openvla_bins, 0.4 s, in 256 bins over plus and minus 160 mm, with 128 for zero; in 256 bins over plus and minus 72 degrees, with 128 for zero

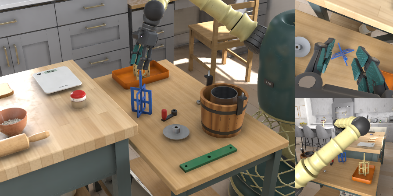R -35 -150 1739, -27 91 32, -53 -42 73, 50. Camera 1010, -2 -86 -50

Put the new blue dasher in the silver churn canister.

124 136 136 128 128 128 113
